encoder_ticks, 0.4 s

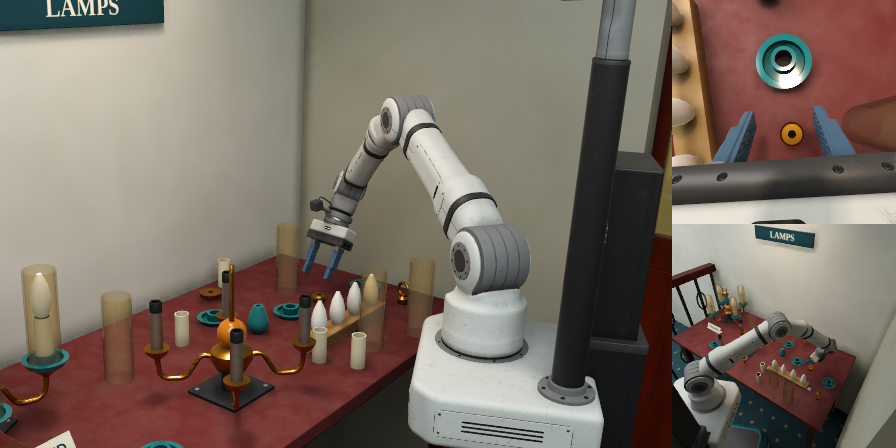R joints 59 59 74 29 66 45, 455 -467 86, 25 44 -86, 87 -50 -1, 58. Torso joints 517. Camera 92 1384 809, 16 -94 -30, -98 -18 4
2719,2717,2887,2372,2804,2559,58,517

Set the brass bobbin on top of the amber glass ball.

2729,2772,2835,2369,2802,2550,58,517
